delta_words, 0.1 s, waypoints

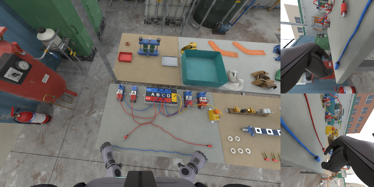R 465 852 -192, 76 64 -13, 34 -23 91, 13, tips 15 27 124, 22 66 126, 5 44 74, -11 40 66, -27 37 60. L -286 851 -121, -74 64 23, -10 23 -97, 14, tips 15 -27 124, 22 -66 126, 5 -44 74, -11 -40 66, -27 -38 60. Base. Head 0 69. Camera 893, 0 93 36, 100 0 0

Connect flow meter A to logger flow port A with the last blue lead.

R left 1 down 24 away 2 tipaway 0 open 1t500500500i500500500m500500499r500500500l500500501 L right 1 down 23 away 1 tipaway 0 open 1t500500500i500499500m500500500r500500500l500500499 B500500500 E499499
